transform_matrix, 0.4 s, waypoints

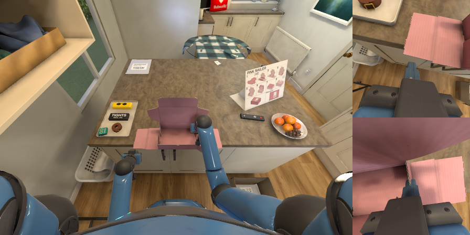R 540 -129 964, 34 1 -94, 1 -100 0, 2. L 413 246 918, 62 8 -78, 5 -100 -6, 0. Base. Head 0 52. Camera 102 0 1663, 62 0 -78, 0 -100 0
right matrix: 0.939 0.015 0.345 0.540 0.014 -1.000 0.005 -0.129 0.345 0.000 -0.939 0.964; gripper: 0.002
left matrix: 0.781 0.052 0.623 0.413 0.002 -0.997 0.080 0.246 0.625 -0.061 -0.778 0.918; gripper: 0.000
base: 0.000 0.000 0.000
head: 0.001 0.900

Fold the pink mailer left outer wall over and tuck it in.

right matrix: 0.947 0.021 0.321 0.541 0.020 -1.000 0.007 -0.128 0.321 -0.001 -0.947 0.952; gripper: 0.000
left matrix: 0.652 0.007 0.758 0.453 0.011 -1.000 -0.001 0.243 0.758 0.009 -0.652 0.882
base: 0.000 0.000 -0.001
